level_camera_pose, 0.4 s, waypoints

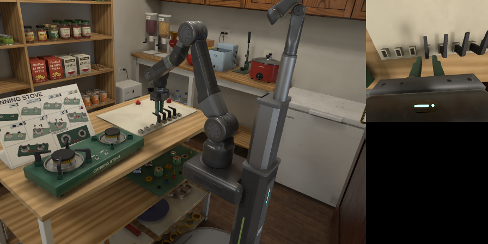R -97 632 1509, 0 100 0, 61 0 79, 24. Base. Camera 732, 3 42 91, 100 -7 0
R476658627500600500561500579024 B500500500

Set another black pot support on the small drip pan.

R476668627
